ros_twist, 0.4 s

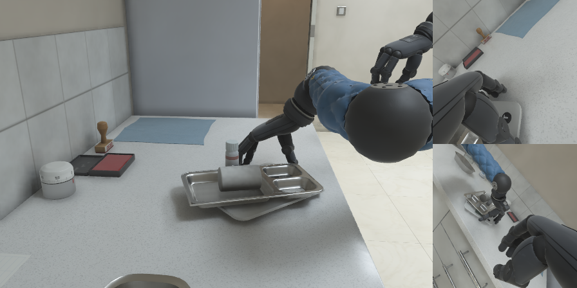R 364 111 169, 20 19 -96, 32 91 25, 23, tips 17 27 123, 25 66 124, 6 67 125, -13 40 66. L 452 420 17, 1 -1 -100, -85 -53 0, 96, tips 18 15 121, 29 -102 125, 6 -107 125, -18 -109 120. Camera -95 998 345, 74 -59 -33, -62 -78 -1

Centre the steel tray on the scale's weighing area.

right_twist: {linear: {x: 0.000, y: 0.000, z: 0.000}, angular: {x: 0.00, y: 0.00, z: 0.00}}
right_gripper: {position: 0.023}
right_thumb: {thumb_x: 0.000, thumb_y: 0.000, thumb_z: 0.000}
right_index: {index_x: 0.000, index_y: 0.000, index_z: 0.000}
right_middle: {middle_x: 0.000, middle_y: 0.000, middle_z: 0.000}
right_ring: {ring_x: 0.000, ring_y: 0.000, ring_z: 0.000}
left_twist: {linear: {x: -0.106, y: 0.116, z: 0.000}, angular: {x: 0.00, y: 0.00, z: 0.00}}
left_gripper: {position: 0.088}
left_thumb: {thumb_x: -0.002, thumb_y: -0.003, thumb_z: 0.000}
left_index: {index_x: 0.000, index_y: 0.000, index_z: 0.000}
left_middle: {middle_x: 0.000, middle_y: 0.000, middle_z: 0.000}
left_ring: {ring_x: 0.000, ring_y: 0.005, ring_z: 0.000}
